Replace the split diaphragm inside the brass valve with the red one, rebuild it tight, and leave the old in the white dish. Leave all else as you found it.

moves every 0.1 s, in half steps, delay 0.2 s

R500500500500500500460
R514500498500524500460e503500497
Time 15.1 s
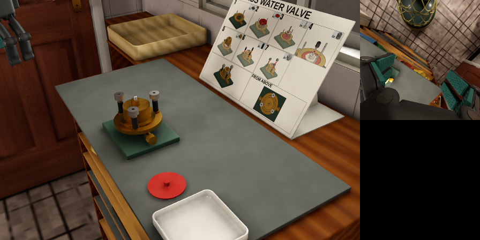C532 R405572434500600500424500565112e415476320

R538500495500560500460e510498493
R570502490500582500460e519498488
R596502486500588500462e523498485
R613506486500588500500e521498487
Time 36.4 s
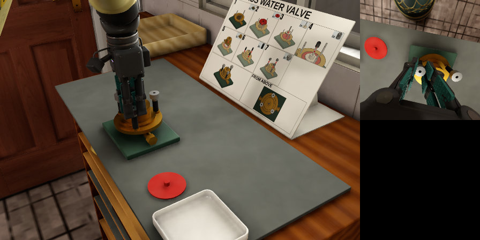C532 R470602425501600500451500587020e475492317

R502498499500390500500e576556490
R502498499500390500500
R502498499500390500500e563556496
R502498499500390500500
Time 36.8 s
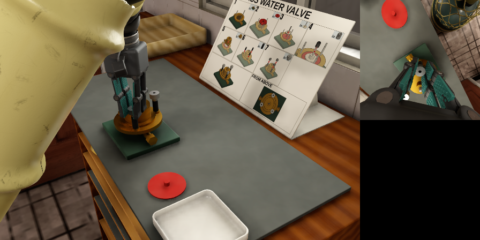C532 R470602425500600500402500522020e492504314

R502498499500390500500e552554499
R502498499500390500500
R502498499500390500500e545554503
R502498499499388498500
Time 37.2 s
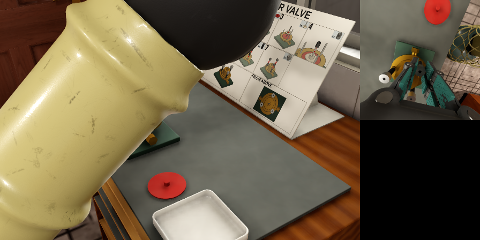C532 R470602425500600500418500443020e504515313

R502498499499388498500e537550504
R501498498499390498500
R501498498500404500514e526540505
R502498499500482500510
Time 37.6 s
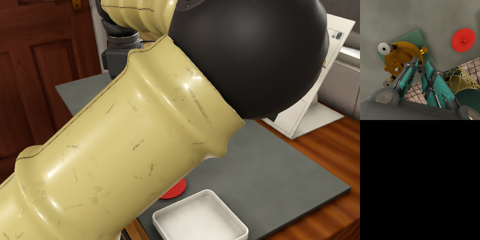C532 R470602425500600500488500401020e513527314

R502498499500564500500e482474497
R496498499500604500500
R496500499500612500500e466452498
R498500501498610501500
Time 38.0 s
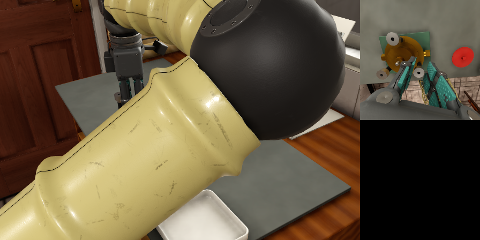C532 R471602425500600500504500400030e515529314

R498500501498610501500e460452499
R498498501500610500500
R498498501500610500500e451448498
R500498500500610500500
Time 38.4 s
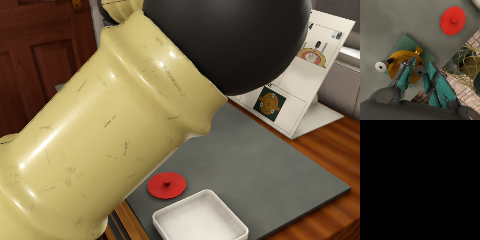C532 R471602425500600500428500430030e507518314

R498500501500612500500e444446502
R498498501500612500500
R500498500500610500500e433448505
R498498501500610500500
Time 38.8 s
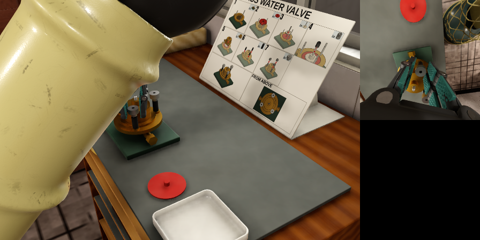C532 R470602425500600500400500506030e495506314

R498498501500610500500e424450512
R498498501500610500500
R500500500500610500500e413454517
R500500500500610500500
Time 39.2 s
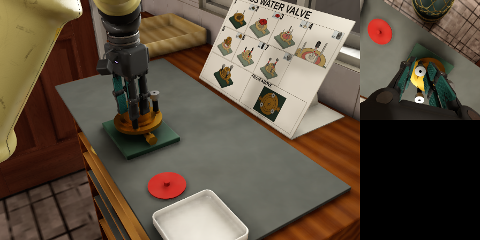C532 R470602425500600500438500578030e480495316

R498498501500610500500e407462523
R498498501500610500500
R500500500500608500500e401474531
R500500500500608500500
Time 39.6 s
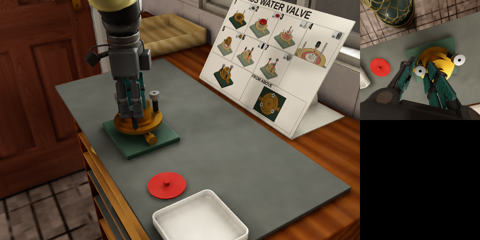C532 R470602425500600500516500599030e460486320

R498500501500610500500e398486536
R498500501500610500500
R500500500500602500481e406498540
R500500500499564498500
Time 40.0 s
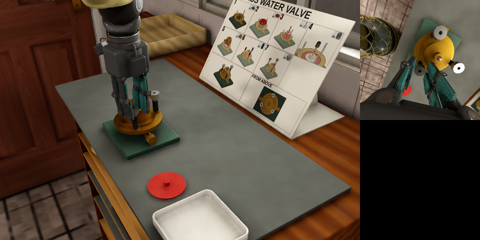C532 R470602425499600500584500555030e438481328

R500500500499524498500
R500500500500504500500
hold
hold
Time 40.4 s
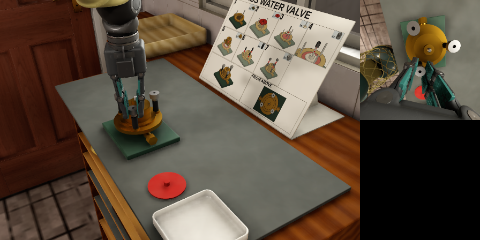C532 R470602425500600500600500508020e424481334

hold
hold
R500498500500454500500
R500496500500408500500e589500461
R500496500500390500500
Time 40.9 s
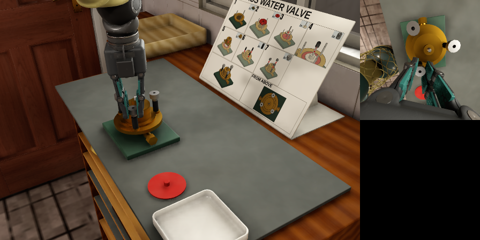C532 R470602425500600500599500512020e424481334

R500496500501390502500e610510457
R500496500500390500500e613518458
R500494500501390502500
R500494500501390502500
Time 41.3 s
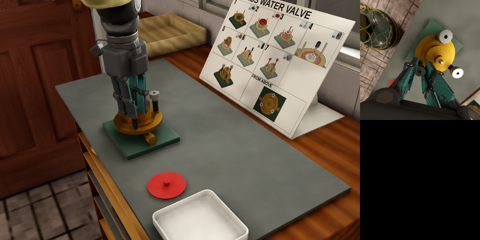C532 R470602425501600500560500580020e444482326

R500494500500390500500e604536470
R500494500500390500500
R502494499501390502500
R502494499500390500500e590550480
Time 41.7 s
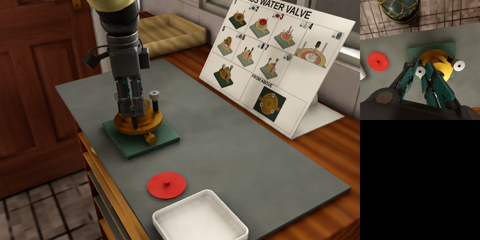C532 R470602425501600500481500598020e466488319

R502494499500390500500
R502494499500392500500e580554487
R500494500500392500500
R502494499500390500500e569556492
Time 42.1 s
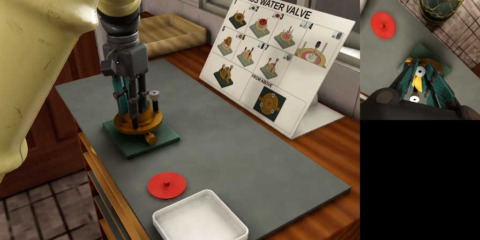C532 R470602425500600500415500552020e485498315

R502494499500390500500
R502492499500390500500e558554498
R502492499500390500500e552554499
R502492499500390500500e546552501
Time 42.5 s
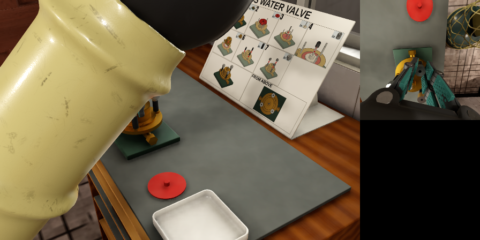C532 R470602425500600500404500473020e499510313

R499492498499390498500e540550503
R499492498499390498500e538548503
R499492498500390500500e535546504
R499492498500390500500e530544504
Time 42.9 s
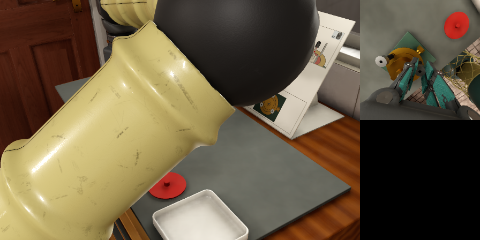C532 R470602425500600500455500411020e510522314

R499492498500390500500e528544504
R501492498500390500500e526542505
R501492498500390500500e524540505
R499492498500392500500e521538506
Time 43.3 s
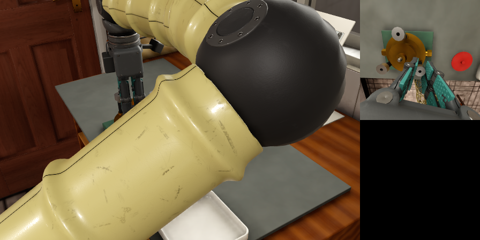C532 R470602425500600500536500407020e517532315

R499492498500394500500e519538507
R499500498499396498500e517538509
R499502498499398498500
R499502498498430501500
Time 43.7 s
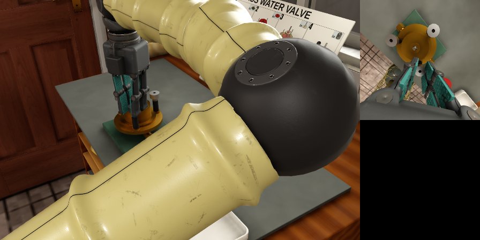C532 R470601425500600500592500461020e522541316

R499502498498472501500
hold
hold
R499482498e497496503
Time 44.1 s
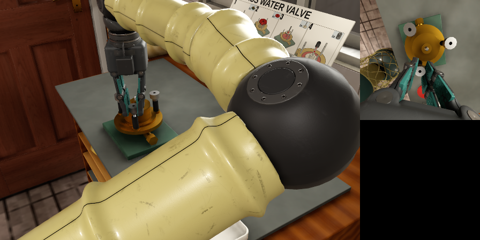C532 R470601425499600501600501501020e524545317

R496466501498508499500e491486505
R486466517498544499500e478466517
R470478538500582500500e465454535
R459488558500598500500e455450551
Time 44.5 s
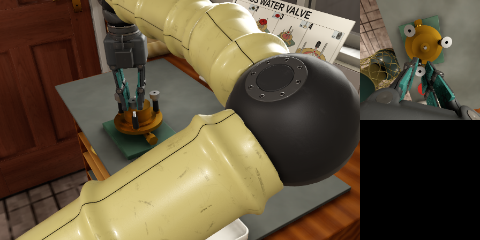C532 R471596425500600500600500495020e523544317

R454498564500602500500e447450559
R453504568500602500500e443452563
R451508569502602499500e441456563
R451512569502602499500e437458562
